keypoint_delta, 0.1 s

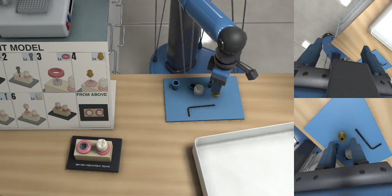R 222 965 614, 0 100 0, -43 0 -90, 36. L 600 772 553, 0 100 0, -83 0 -56, 94. Base. Camera 1039, -1 86 51, 100 1 0

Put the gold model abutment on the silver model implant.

R502501501501499501501500500 L500500500 B500500500
